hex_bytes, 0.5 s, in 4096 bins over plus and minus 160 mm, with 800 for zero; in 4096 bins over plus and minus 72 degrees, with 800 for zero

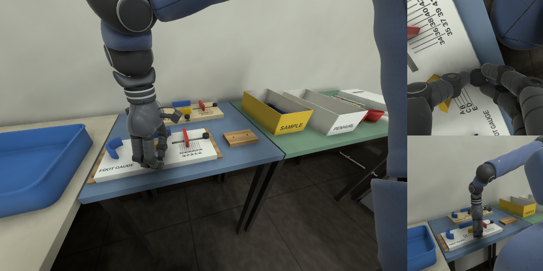R -136 290 290, 0 100 0, -20 0 -98, 14, tips 0 -18 176, 15 18 177, -15 18 178. Base. Camera 334, 0 59 81, 100 0 0

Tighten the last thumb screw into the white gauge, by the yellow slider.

82681C7FF80B7FBDAEFFF8008017FF80080680180080180D800800800
